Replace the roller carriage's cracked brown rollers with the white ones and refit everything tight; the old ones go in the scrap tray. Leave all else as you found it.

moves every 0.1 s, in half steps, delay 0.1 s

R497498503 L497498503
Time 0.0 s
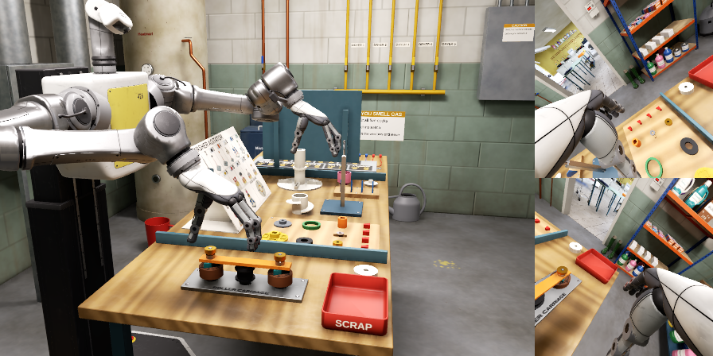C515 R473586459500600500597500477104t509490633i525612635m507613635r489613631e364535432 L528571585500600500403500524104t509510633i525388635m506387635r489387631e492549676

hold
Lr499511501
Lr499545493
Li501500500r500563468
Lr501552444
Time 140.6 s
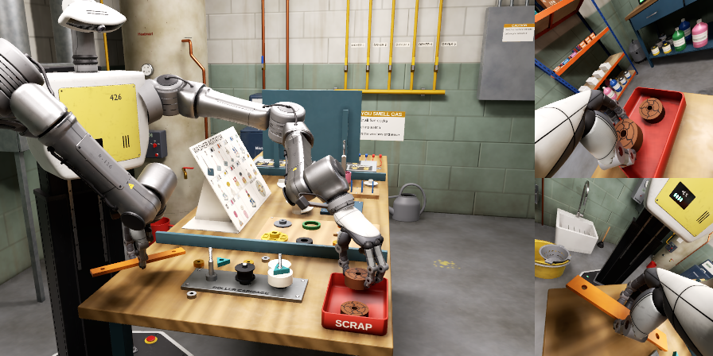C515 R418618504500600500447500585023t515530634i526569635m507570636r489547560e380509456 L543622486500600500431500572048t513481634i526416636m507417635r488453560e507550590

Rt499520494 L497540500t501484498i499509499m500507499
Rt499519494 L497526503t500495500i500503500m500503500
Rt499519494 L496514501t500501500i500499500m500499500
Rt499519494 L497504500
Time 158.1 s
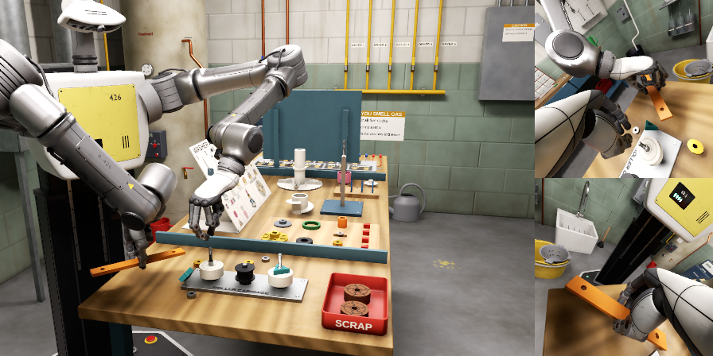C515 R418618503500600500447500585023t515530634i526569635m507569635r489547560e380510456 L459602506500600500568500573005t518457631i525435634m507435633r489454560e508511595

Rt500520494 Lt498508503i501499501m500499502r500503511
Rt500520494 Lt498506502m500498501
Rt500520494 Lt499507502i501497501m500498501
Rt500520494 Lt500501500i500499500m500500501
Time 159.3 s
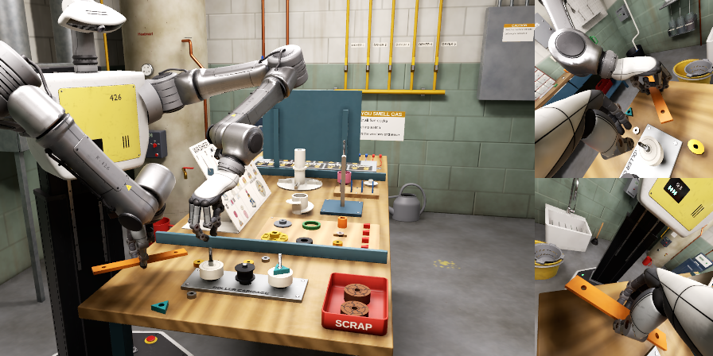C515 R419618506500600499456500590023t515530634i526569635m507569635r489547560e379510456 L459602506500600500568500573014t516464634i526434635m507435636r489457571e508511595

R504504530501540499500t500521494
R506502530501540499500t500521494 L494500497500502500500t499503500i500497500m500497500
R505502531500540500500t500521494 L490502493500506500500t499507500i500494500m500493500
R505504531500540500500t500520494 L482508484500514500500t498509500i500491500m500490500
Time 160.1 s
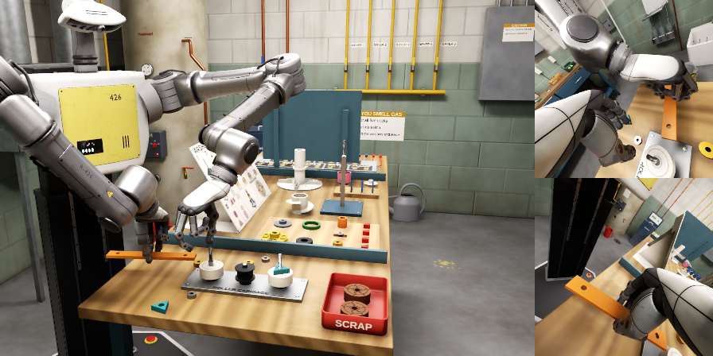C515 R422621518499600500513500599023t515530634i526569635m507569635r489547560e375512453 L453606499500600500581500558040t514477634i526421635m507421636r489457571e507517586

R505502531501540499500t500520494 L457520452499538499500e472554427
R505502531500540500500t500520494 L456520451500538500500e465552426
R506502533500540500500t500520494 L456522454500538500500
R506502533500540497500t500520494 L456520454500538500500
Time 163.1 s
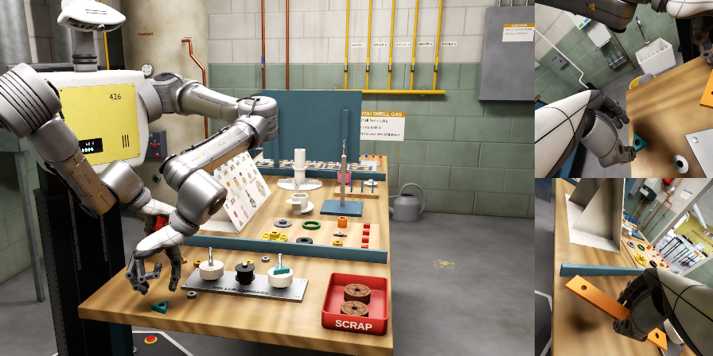C515 R427624537500600500586500551023t515530634i526569635m507570635r489547560e386520458 L435621478500600500600500507042t514478634i526420635m507420636r489457571e488542554

Rt501520494 L500536503499504501500t501493500i500505500m500506500
Rt501520494 L500546503t502490500i500508500m500509500
Rt501520494 L500542503500502500500i500510500m500511500
Rt501520494 L500526503i500505500m500506500
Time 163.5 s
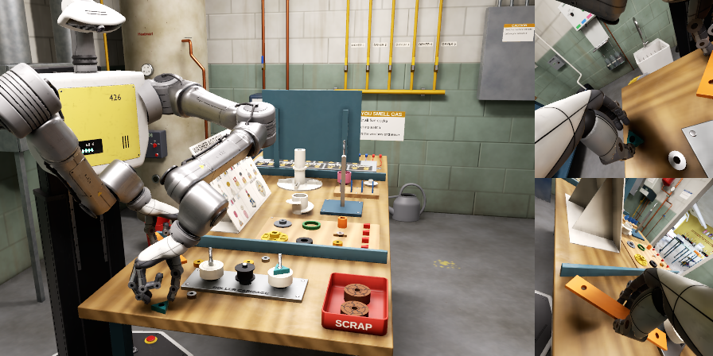C515 R427624537500600500586500551023t515530634i526569635m507570635r489547560e386520458 L435628478499600500600501504030t515472634i526425635m507426636r489457571e486547553

Rt501520494 L499512504t501496500i500505500m500505500
Rt501520494 L500504503t500498499i500501500m500502499
Rt501520494 Lt501493498i499503499m500503498r500500498
Rt501521494 Lt501489496i499505498m500505497r500500497
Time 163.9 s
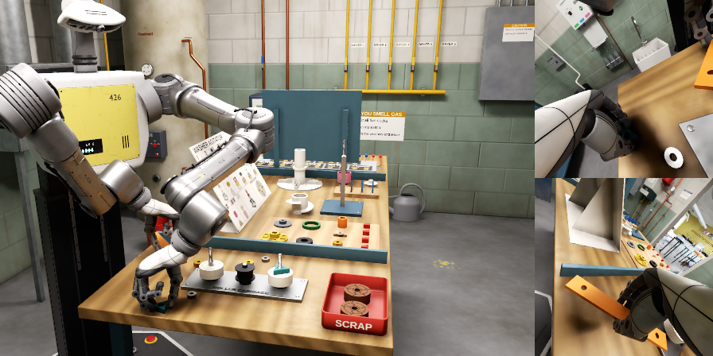C515 R427624538500600500586500551023t515530634i526569635m507570635r489547560e386520458 L435632478500600500600500504021t515468635i526431636m507432636r489457571e485550553

Rt501521494 Lt501489497m500505498r500500497
Rt501520494 Lt501489497r500500497
Rt501521494 Lt501490498i499505499r500500497
Rt501521494 Lt501490498r500500497
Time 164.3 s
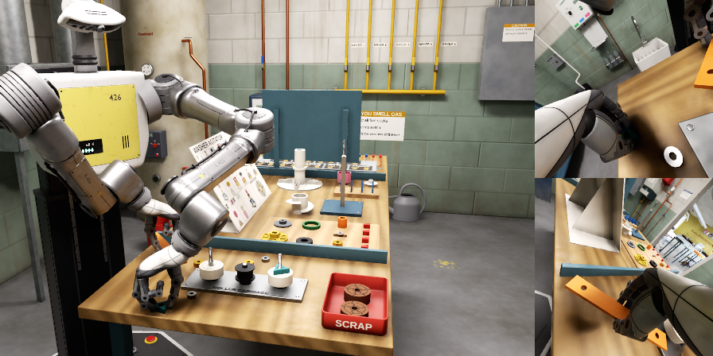C515 R427624537500600500586500551023t515530634i526569635m507570635r489547560e386520458 L436632478500600500600500504019t516467634i526431635m507432635r489457568e485550553

Rt501521494i498490497 L499496501t500490498r500499497
Rt501521493 L500488503t500490497r500499497
Rt501521493 L501478504499498499500t500490497r500499497e504484499
Rt501521494 L505466511499492499500t500490497r500499497e518470513
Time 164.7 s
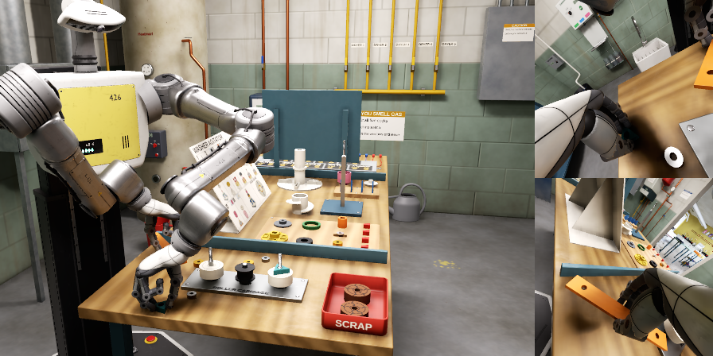C515 R427624537500600500586500551023t515530634i526569635m507570635r489547560e386520458 L436631478500600500600500504019t516467634i526431635m507432635r489456564e486549553

Rt501520494 L512458521500484500500t500490497i499506498e529466525
Rt501520494 L528454534500474500500t500490497r500499499e546458548
Rt501520494 L537456545500468500500t500490497r500498499e551456559
Rt501520494 L540456550501464501500t500490497e552448569
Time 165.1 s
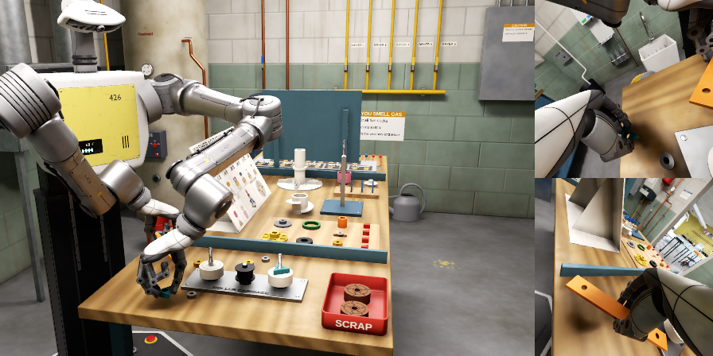C515 R427624537500600500586499551023t515531634i525569635m507570635r489547560e386520458 L439623482501600500599499515019t516467634i526431635m507432635r489455561e492541559

Rt501520494 L539456552501462501500t500490498i499505499
Rt501520494 L539456552500460500500t500490498
Rt501520494 L539456549500462500500t500490497
Rt501520494 L539456549500462500500t500490497
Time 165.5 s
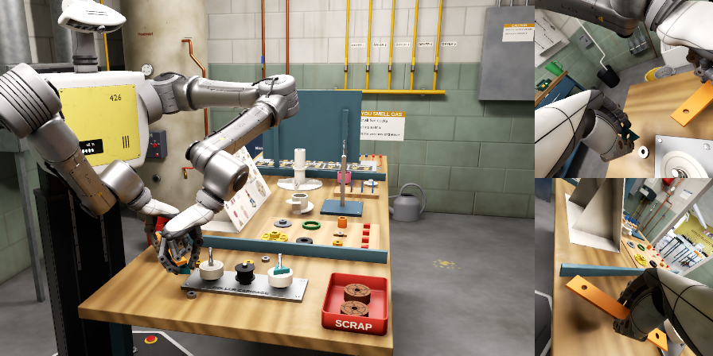C515 R427624538500600500586500551023t515531634i525569635m507570635r489547560e386520458 L447615492500600500591500541019t516467634i526431635m507432635r489453560e502528574

Rt501520494 L537458550500462500500t500490497e520436567
Rt501520494 L534460547500466500500t500490497e513438560
Rt501520494 L530464540501470501500t500490497
Rt501520494m499491497 L519474529501478501500t500490497
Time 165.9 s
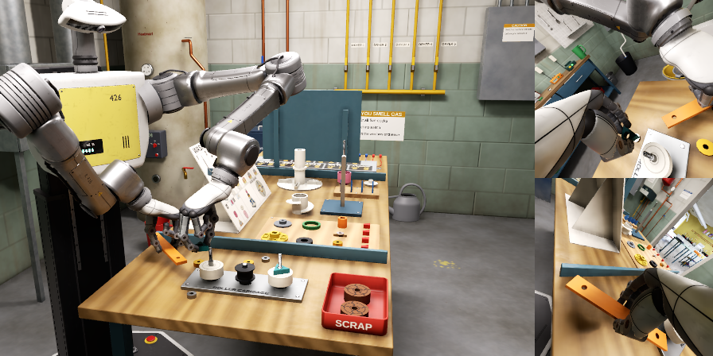C515 R427624538500600500586500551023t515531634i525569635m507570635r489547560e386520458 L456606502500600499577500564019t516467634i526431635m507432635r489453560e507514588

Rt501520494 L511484517500486500500t500490497
Rt501520494 L503492509t500490497
Rt501520494 Lt500490497
Rt501520493 Lt500490497
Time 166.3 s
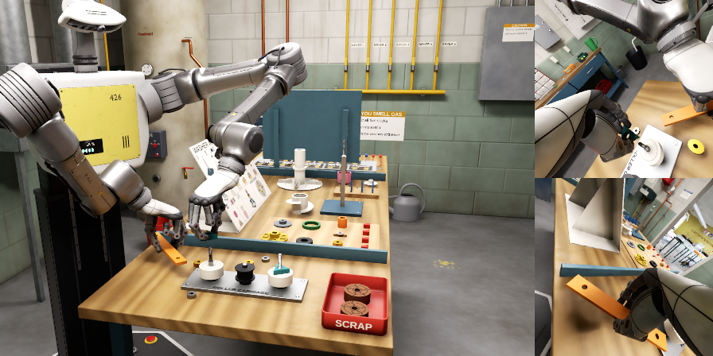C515 R427624538500600500586500551023t515531634i525569635m506570636r489547560e386520458 L459602507500600500569500573019t516467634i526431635m507432635r489453560e508510595

Rt501520493 Lt500490497i499506498
Rt501520493 Lt500490497
Rt501520494 Lt500490497
Rt501520494 Lt500490498
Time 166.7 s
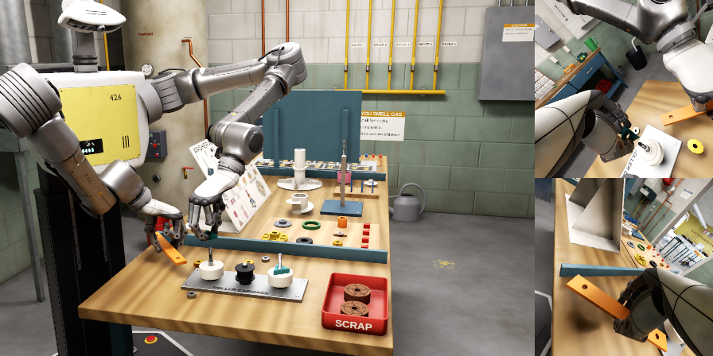C515 R427624538500600500586500551023t515531634i525569635m506570636r489547560e386520458 L459602507500600500569500573019t516467634i526431635m507432635r489453560e508510595

Rt501520494 Lt499494499i499503499m500503499
Rt501520494 Lt499494498
Rt501520494i499490497 Lt500493498
Rt501520494 Lt500493498
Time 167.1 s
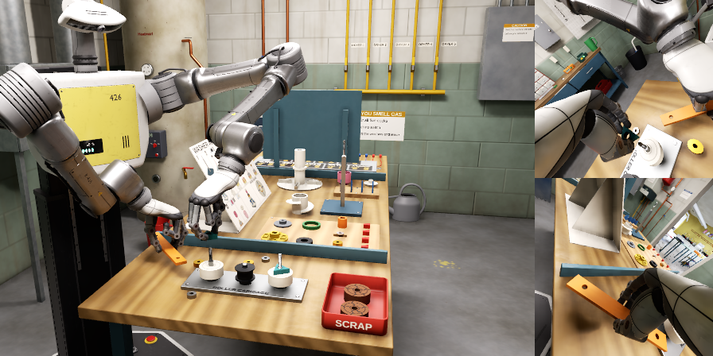C515 R427624538500600500586500551023t515530634i525569635m506570636r489547560e386520458 L459602507500600500569500573019t516467634i526431635m507432635r489453560e508510595

Rt501520494 L497500500t500493498r500501501
Rt501520494m500491496 Lt500493498
Rt501520494 Lt499493498
Rt501520494 Lt499493498i499504499
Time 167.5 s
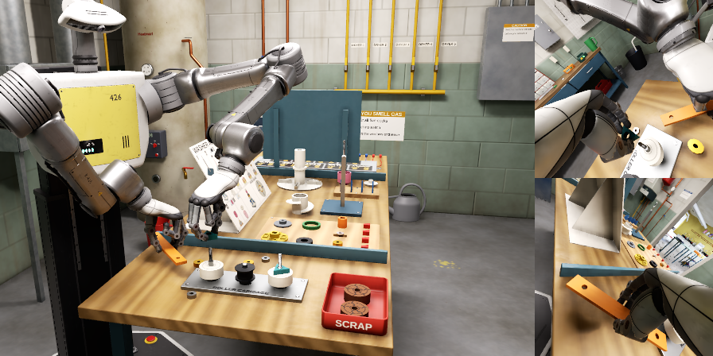C515 R427624538500600500586500551023t515530634i526569635m507570636r489547560e386520458 L459602506500600500569500573019t516467634i526431635m507432635r489454561e508510595

Rt501520494 Lt499493498
Rt501520494 L499502504t499493498
Rt501520494 L498510510t499493499
Rt501520494 L498522513500498500500t499493499
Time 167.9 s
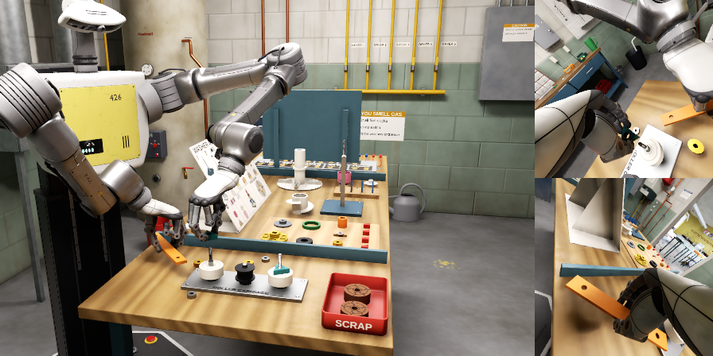C515 R427624538500600500586500551023t515530634i526569635m507570635r489547560e386520458 L459602507500600500569500573019t516467634i526431635m507432635r489454561e508510595

Rt501520494 L498530510t499493498
Rt501520494 L498530507t499493498
Rt501520494 L499526504t499493498
Rt501520494 L497526503t499493498e499514487
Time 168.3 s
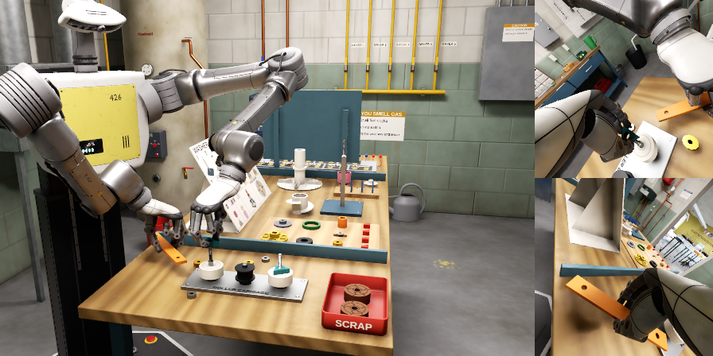C515 R427624538500600500586500551023t515530634i526569635m507570635r489547560e386520458 L459608508500600500568500573019t516467634i526431635m507432635r489454561e509514595

Rt501520494 L496532501t499493498e499518484
Rt501520494 L497534500t499493498e500528486
Rt501520494 L499538501t499493498
Rt501520494 L499534501t499493498
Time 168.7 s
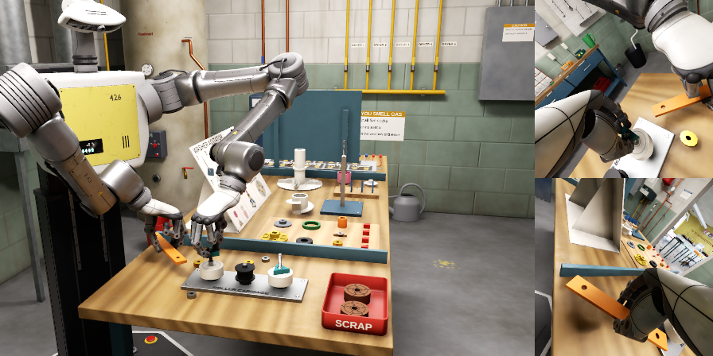C515 R427624538500600500586500551023t515530634i526569635m507570635r489547560e386520458 L459615509500600500568500573019t516467634i526431635m507432635r489454561e509518593

Rt501520494 L497526503t499493498
Rt501520494 L496514501t499493498
Rt501520494 Lt499493498
Rt501520494 L496500501t499493498
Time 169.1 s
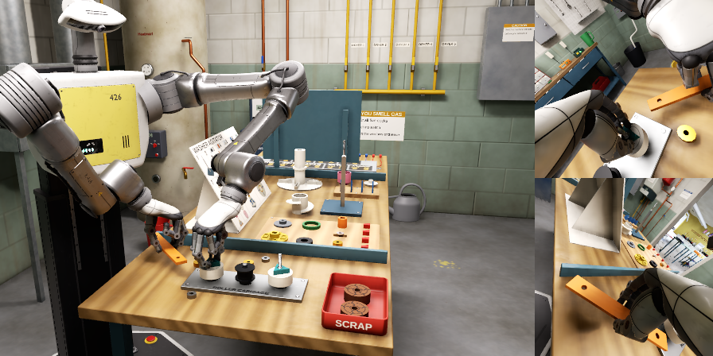C515 R427624538500600500586500551023t515530634i526569635m507570635r489547560e386520458 L460621509500600500568500573019t516467634i526431635m507432635r489454561e510523593

Rt501520494 Lt499493498
Rt501520494 Lt499493498
Rt501520494 L499500501t499497500i500502500m500501500
Rt501520494 Lt500500501i500501500m500501500
Rt501520494 L497500500500498500500t500501500i500499500m500499500
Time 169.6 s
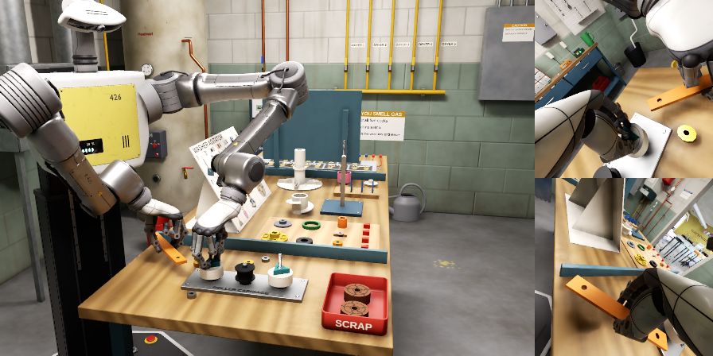C515 R427624538500600500586500551023t515530634i526569635m507570635r489547560e386520458 L460621509500600500568500573020t516468634i526431635m507432635r489454561e510523593

Rt501520494
Rt501520494 Lt500501499i500498500m500498500
Rt501520494 Li500498500m500498500
Rt501520494 L497494503t499505500i500494500m500494500
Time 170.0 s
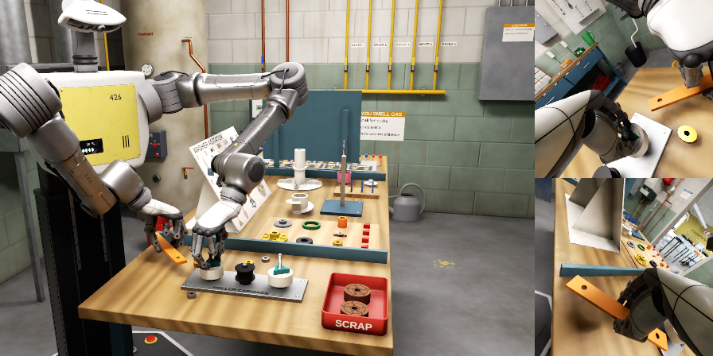C515 R427624538500600500586500551023t515530634i526569635m507570635r489547560e386520458 L460621509500600500568500574023t515469634i526430635m507431635r489454561e510524593

Rt501520494 L497486503t499508500i499490500m500489500r500502505
Rt501520494 L499470501t499508500r500501506
Rt501520494 L500452503501502499500i500496500r500501506
Rt501520494 L505442509501508499500r500501505
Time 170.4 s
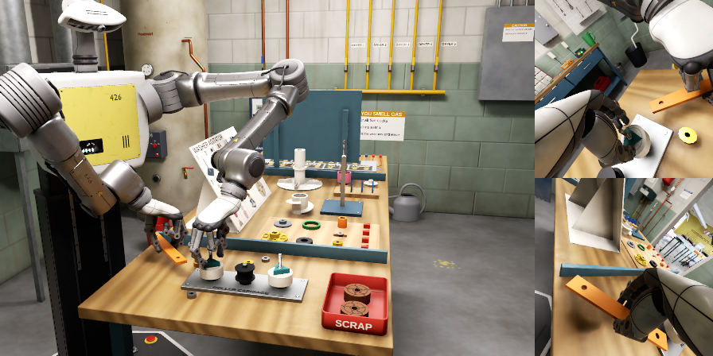C515 R427624538500600500586500551023t515530634i526569635m507570635r489547560e386520458 L460617509500600500568500574041t514477634i525420635m507420635r489455566e510521594

Rt501520494 L512442516500516500500r500501504
R499492501t501520494 L522452523500524500500t501496500i500503500m500503500r500501503
R499484501t501520494 L530468532501532499500t500498500i500501500m500501500
R500466500499500501500t501520494 L536480537501536499500t500494500i500502500m500502500r500500499
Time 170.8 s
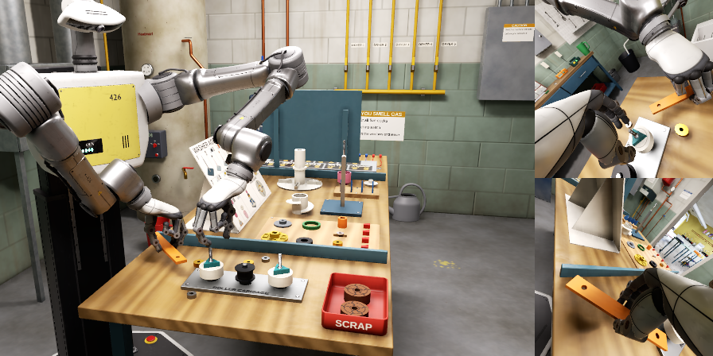C515 R427623538500600500586500551023t515530634i526569635m507570635r489547560e386519458 L464606512500600499577500564039t514477634i526421635m507421635r489457571e509512598

R506444497499498501500t501520494e494432511 L536490540501538501500t500500501i500502500m500502500r500500501
R519430490500492500500t501520494e484414510 L536496537501538501500t500499500i500501500m500501500r500500501
R533432479500484500500t501520494e479416512 L537498536503538500500t500495499i500503499m500504499r500500499
R552446467500476500500t501520494e481434512 L537496536503538500500t500499500i500499500m501500500r500499500
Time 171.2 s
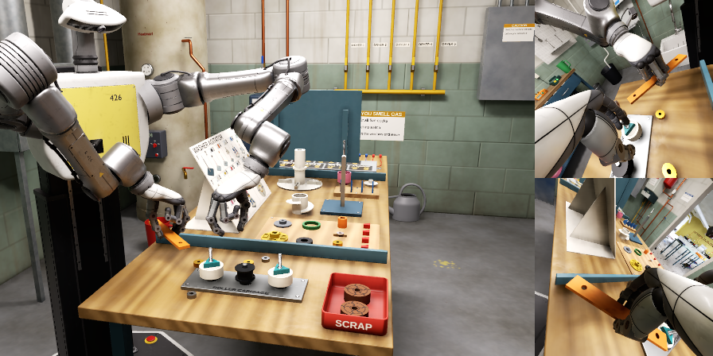C515 R430612536500600500584500554023t515530634i526569635m507570635r489547560e385507460 L472604520500600499591500541035t514474634i526423635m507423635r489457572e512518605

R570466458500468500500t501520494 L537496536500538500500t500497500i500501500m500501500r500500499
R582480452500462500500t501520494 L537496536500536500500t499503501i500499501r500500501e501510504
R586490448500460500500t501520494 L539498538503536500500i500501500
R586492448500460500500t501520494 L539498538503538500500
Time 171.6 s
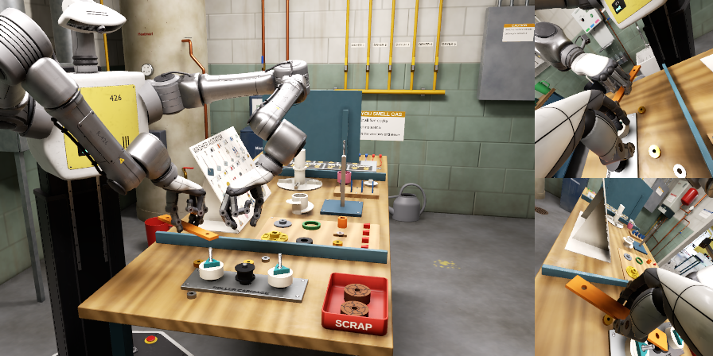C515 R445606527500600499568501573023t515530634i526569635m507570635r489547560e383497462 L480603527500600499599500516033t515473634i526423635m507424635r489457571e512521609

R586494448501462499500t501520494 L539498538501538499500t500501500
R587494449501462499500t501520494 L537496536501536499500
R584494449500462500500t501520494 L533496535501534499500
R577492453499464499500t501520494 L528498529501528499500e500502489
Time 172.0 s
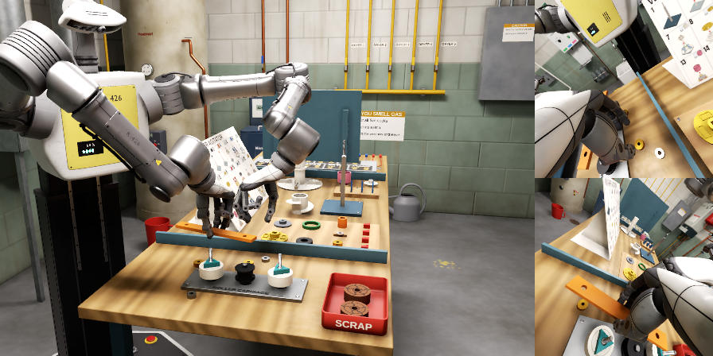C515 R464605516500600500545500589023t515530634i526569635m507570635r489547560e390502465 L489603535499600499599500489034t514475634i526424635m507424635r489456571e512522610

R567494460499470499500t501520494 L519500520501520499500
R549494470499478499500t501520494 L508498511501512499500
R530496479500486500500t501520494
R514496489500492500500t501520494
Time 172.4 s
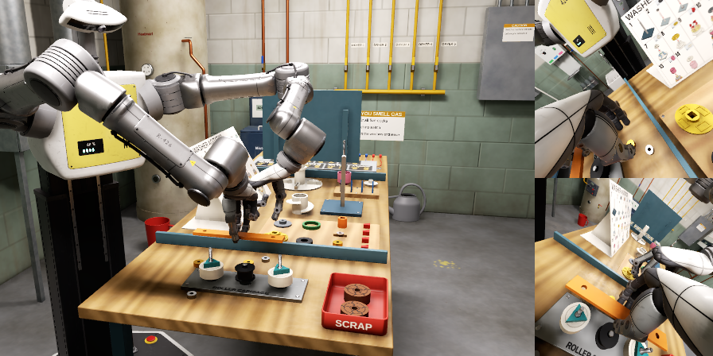C515 R477604508500600500526500597023t515530634i526569635m507570635r489547560e400510471 L493603539500600499597500476034t514475634i526424635m507424635r489456571e512522610

Rt501520494 L497498500
R499498499499500499500t501520494
R497498500t501520494
Rt501520494
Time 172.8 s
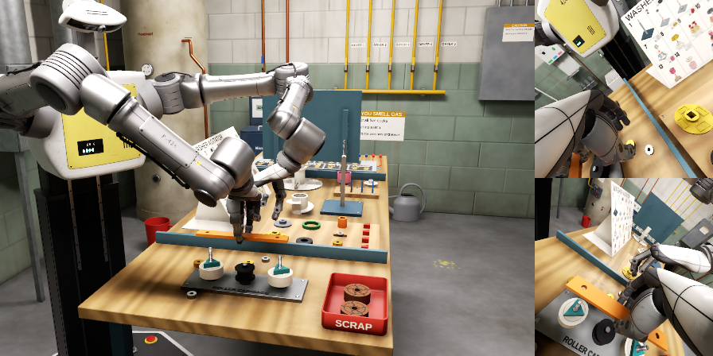C515 R479604507500600500523500597023t515530634i526569635m507570635r489547560e401512473 L493603539500600500597500476034t514475634i526424635m507424635r489456571e512522610

Rt501520494
Rt501520494
Rt501520494
Rt501520494
Rt501520494
Rt501520494
Rt501520494
Rt501520494
Rt501520494
Rt501520494
Rt501520494
Rt501520494
Rt501520494
Rt501520494
R494496500t501520494
R496498499t501520494
R499502496t501520494
R502508490500502500500t501520494
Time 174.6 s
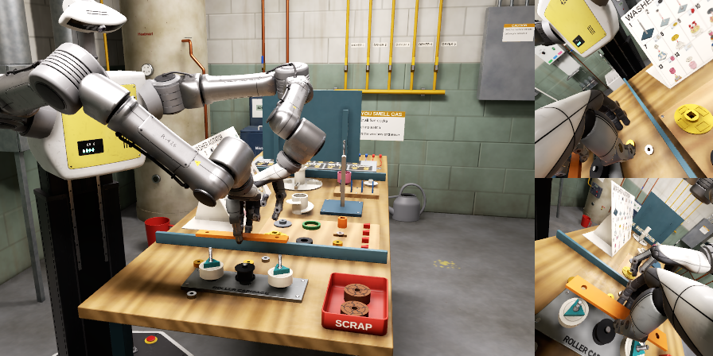C515 R478604507500600500524500597023t515530634i526569635m507570635r489547560e401511472 L493603539500600500597500476034t514475634i526424635m507424635r489456571e512522610

R503516486t501520494
R503522486500502500500t501520494
R500520492t501520494
R497514497t501520494
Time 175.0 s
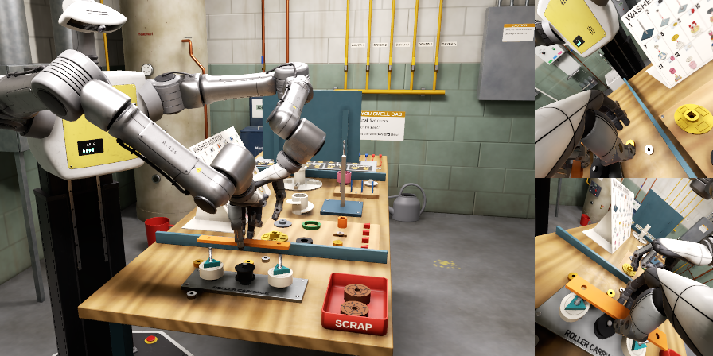C515 R480608505500600500525500597023t515530634i526569635m507570635r489547560e402515472 L493603539500600500597500476034t514475634i526424635m507424635r489456571e512522610

Rt502520494
R496502501t502520494
R497498500t502520494
Rt502520494
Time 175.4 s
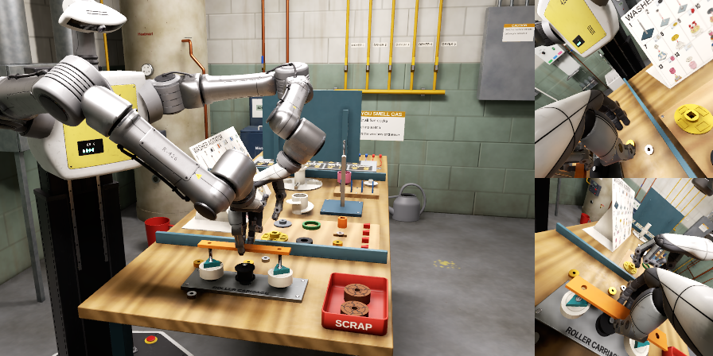C515 R480610504500600500525500597023t515530634i526569635m507570635r489547560e402517472 L493603539500600500597500476034t514475634i526424635m507424635r489456571e512522610

Rt502520494
Rt502520494
R497500500t502520494
R497506500t502520494
R497514500t502520494
R497520500t502520494
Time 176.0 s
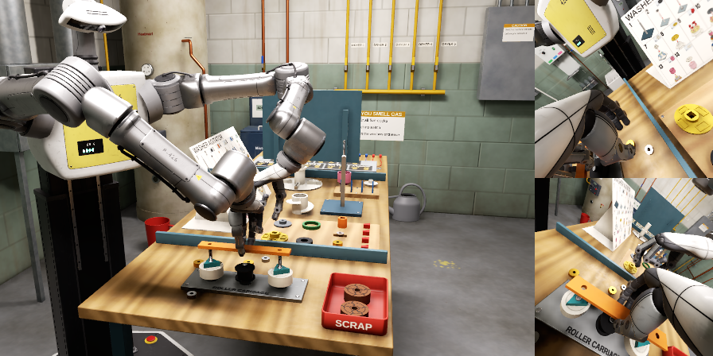C515 R480611504500600500525500597023t515530634i526569635m507570635r489547560e402518472 L493603539500600500597500476034t514475634i526424635m507424635r489456571e512522610

R496524501t502520494
R496526501t502520494
R497524500t502520494
R497518500t502520494
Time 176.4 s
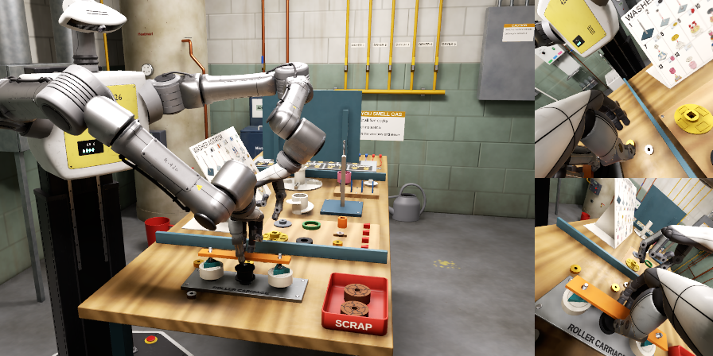C515 R480616504500600500525500597023t515530634i526569635m507570635r489547560e403522472 L493603539500600500597500476034t514475634i526424635m507424635r489456571e512522610

R497510500t502520494
Rt502520494
Rt502520494
Rt502520494
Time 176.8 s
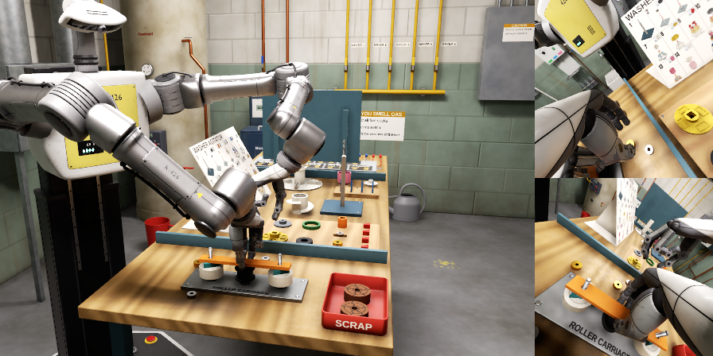C515 R480619504500600500525500597023t515530634i526569635m507570635r489547560e404524473 L493603539500600500597500476034t514475634i526424635m507424635r489456571e512522610

Rt502520494
Rt501510498i499495499m500495499
R496498501500498500500t500499500i500499500m500499500
Ri500501500m500501500
hold
Rt500500499i500501500m500501500
Ri500501500m500501500
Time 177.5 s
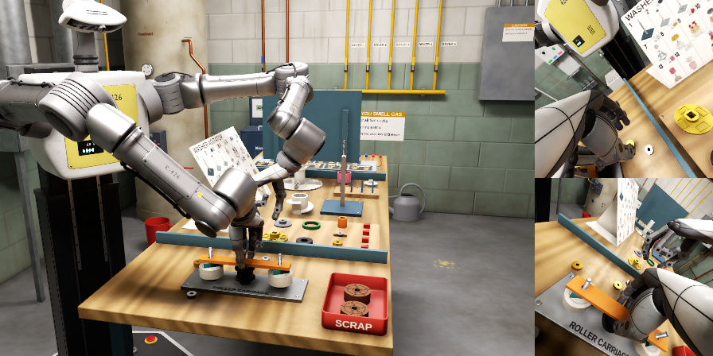C515 R480619504500600500524500597026t515528634i526570635m507571636r489547560e404524473 L493603539500600500597500476034t514475634i526424635m507424635r489456571e512522610

R499494501t499496500i500506500m500506500
R499488501t499494501i500507500m500507500r500498505
R497476500r500497507
R497464500t500498500r500497507
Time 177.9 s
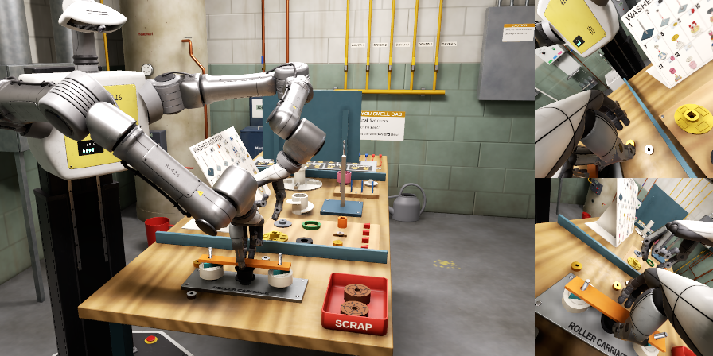C515 R480618504500600500524500597037t514524634i526577635m507577636r489545563e404524473 L493603539500600500597500476034t514475634i526424635m507424635r489456571e512522610

R497462500r500499506
R497470500t500501500
R496484501
Rr500500501
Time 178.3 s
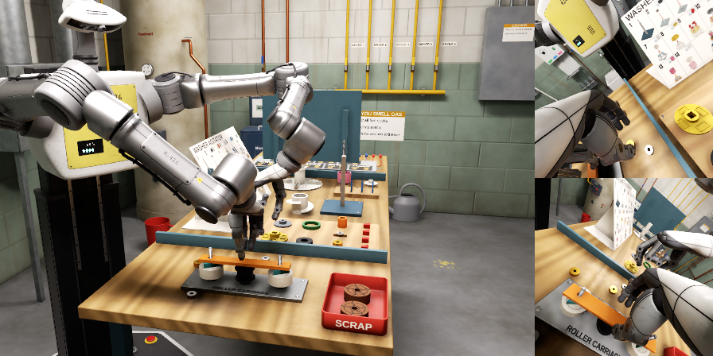C515 R480612504500600500524500597039t514523634i526578636m507578636r489544570e403519472 L493603539500600500597500476034t514475634i526424635m507424635r489456571e512522610

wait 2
Lt500501500i500498501
Lt498508501i498490502m499509496
Lt496521501i495477502m499525475
Lt496526500i496471499m500526459
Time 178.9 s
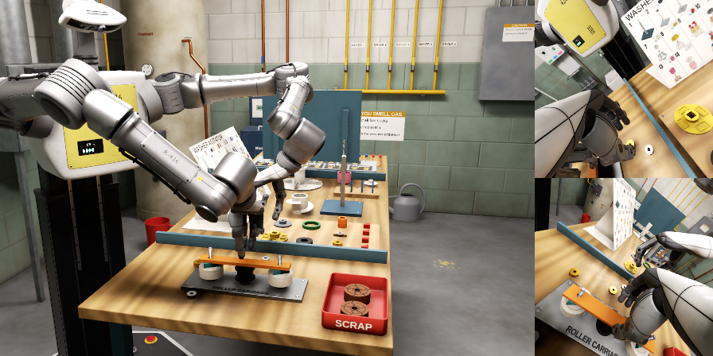C515 R480611504500600500524500597039t514523634i526578636m507578636r489543571e403518472 L493603539500600500597500476037t514477635i525421636m506426634r489456571e512522610

Lt496525498i494476497m502515459
Li495487497m501503475
Lt499509498m500502490
Lm500501493
